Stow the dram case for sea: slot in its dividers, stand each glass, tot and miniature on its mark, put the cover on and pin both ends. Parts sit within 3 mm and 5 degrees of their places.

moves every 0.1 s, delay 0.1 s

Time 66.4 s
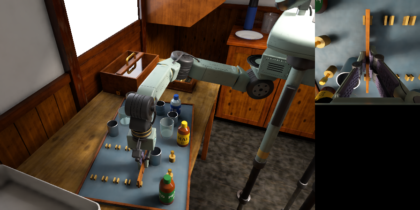C537 R486659375500600500402500517005e522607457

R501469502
R502461506500498500500
R505459517500495500500
R508467529501493499500
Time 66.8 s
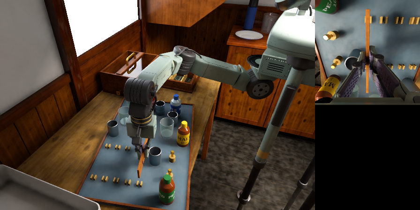C537 R487645377499600499401500515005e524601457

R511476541500490499500
R513485548500488500500
R515490553500486500500
R515492553501486499500
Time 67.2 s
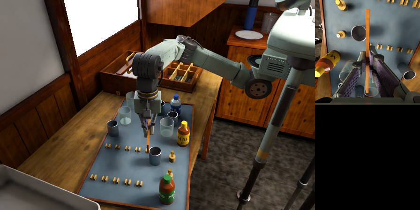C537 R492636395499600499400499500005e527596473

R515493553501486499500
R515493553501486499500
R516493554501486499500
R516493553500486499500
